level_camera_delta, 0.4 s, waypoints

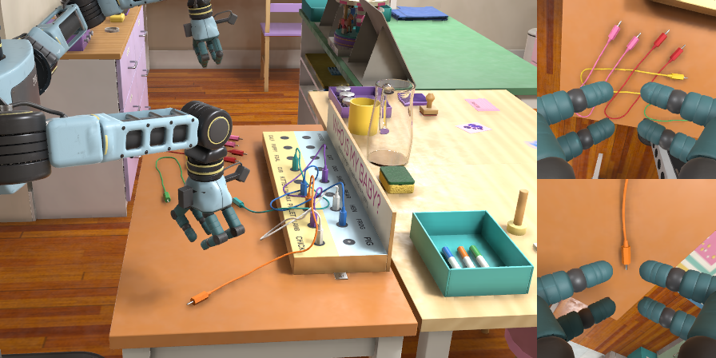R -92 588 991, 1 100 0, 69 0 -72, 19, tips 19 -18 109, 19 17 109, -19 17 109, -19 -17 109. L -141 472 1706, 16 99 5, 29 0 -96, 19, tips 19 18 109, 19 -18 109, -19 -18 109, -19 18 109. Base. Camera 696, 1 42 91, 100 -2 0

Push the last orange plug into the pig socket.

R508550510500495500501t500500500i500500500m500500500r500500500 L500500500500500500501t500500500i500500500m500500500r500500500 B500500500
